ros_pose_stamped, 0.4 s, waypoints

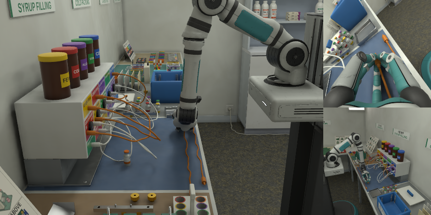R 428 -165 837, 0 -88 -48, 0 48 -88, 15, tips 0 -13 147, 13 -4 148, 10 13 147, -10 13 148, -14 -4 148. Base. Camera 496 1192 1375, 2 -94 -33, -100 -2 -2
pose: {position: {x: 0.4277, y: -0.1651, z: 0.8372}, orientation: {x: 0.002, y: 0.860, z: -0.510, w: 0.000}}
gripper: {position: 0.0148}
thumb: {thumb_x: 0.0000, thumb_y: -0.0134, thumb_z: 0.1468}
index: {index_x: 0.0126, index_y: -0.0037, index_z: 0.1479}
middle: {middle_x: 0.0096, middle_y: 0.0129, middle_z: 0.1472}
ring: {ring_x: -0.0102, ring_y: 0.0132, ring_z: 0.1477}
little: {little_x: -0.0135, little_y: -0.0042, little_z: 0.1478}
base: {forward: 0.0000, left: 0.0000, turn_left: 0.000}

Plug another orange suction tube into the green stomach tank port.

pose: {position: {x: 0.4272, y: -0.1655, z: 0.8490}, orientation: {x: 0.002, y: 0.860, z: -0.510, w: 0.001}}
gripper: {position: 0.0194}
thumb: {thumb_x: 0.0000, thumb_y: 0.0137, thumb_z: 0.1289}
index: {index_x: -0.0217, index_y: 0.0072, index_z: 0.1176}
middle: {middle_x: -0.0127, middle_y: -0.0184, middle_z: 0.1185}
ring: {ring_x: 0.0130, ring_y: -0.0178, ring_z: 0.1185}
little: {little_x: 0.0204, little_y: 0.0069, little_z: 0.1185}
